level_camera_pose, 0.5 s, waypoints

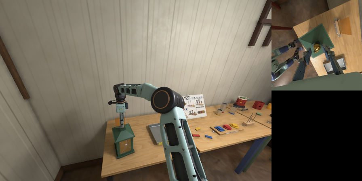R -105 493 559, 0 100 1, -9 -1 100, 48. Base. Camera 784, 0 37 93, 100 0 0
R474623390500600501491499600048 B500500500

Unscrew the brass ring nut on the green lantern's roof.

R474623390500600500584500554048 B501500500
